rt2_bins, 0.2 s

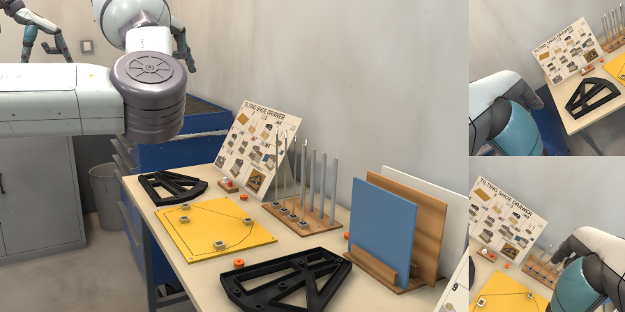R 687 95 451, 0 0 -100, 100 0 0, 85, tips 21 -14 152, 22 129 153, 8 54 93. L 429 530 452, 0 0 -100, -100 0 0, 83, tips 21 14 152, 22 -126 154, 8 -55 93. Base. Camera 371 -950 547, 42 86 -30, 90 -44 -1

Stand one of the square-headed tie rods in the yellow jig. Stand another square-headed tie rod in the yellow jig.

0 128 128 128 128 128 128 72 128 128 128 128 128 128 128 128 128 128 128 128 128 128 128 77 128 128 128 128 128 128 128 128 128 129 129 128
